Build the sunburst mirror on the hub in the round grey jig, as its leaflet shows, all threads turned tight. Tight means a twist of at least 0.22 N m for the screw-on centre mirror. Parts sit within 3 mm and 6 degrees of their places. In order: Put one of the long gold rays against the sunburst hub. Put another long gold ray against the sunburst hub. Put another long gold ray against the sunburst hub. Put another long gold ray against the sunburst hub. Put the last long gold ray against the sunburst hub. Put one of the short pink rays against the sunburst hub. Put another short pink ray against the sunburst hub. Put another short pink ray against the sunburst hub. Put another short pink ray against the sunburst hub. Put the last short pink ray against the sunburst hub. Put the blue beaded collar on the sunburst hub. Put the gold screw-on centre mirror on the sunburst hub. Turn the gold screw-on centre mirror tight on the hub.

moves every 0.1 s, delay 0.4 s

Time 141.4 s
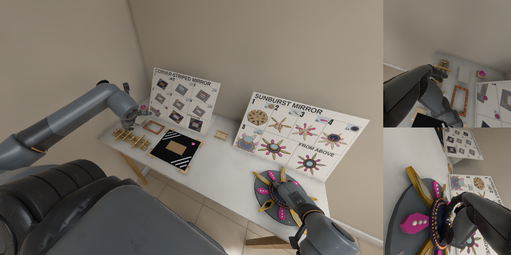C548 R595649294547581535459485590011t517527608i525563609m506545565r487542558e601591172 L434614369532570564589455506096t517513622i529394623m506393625r482393621e384574275

Rm500500502r500500501
hold
Rm500500502r500499502
Rt501501499i500497499m500500501r500500501
R500501500500499500500t500501500i500499500m500500499r500500499
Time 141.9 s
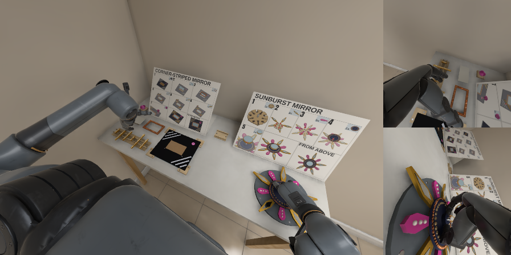C548 R595649294547581535459485590011t517527608i525564609m506545565r486542557e591600169 L434613369532570564589455506096t517513622i529394623m506393625r482393621e384574275

R500500500t500499500i500501500
Rt500498500i500502500
R500495500t500497501i500502500
R500486500t500497500i500502500
R502476499t500492501i501508500m500499503r500499503
R505468497498498501500t501491500i501511500m500500506r500499505
R511468494494493502500m500499507r500499505
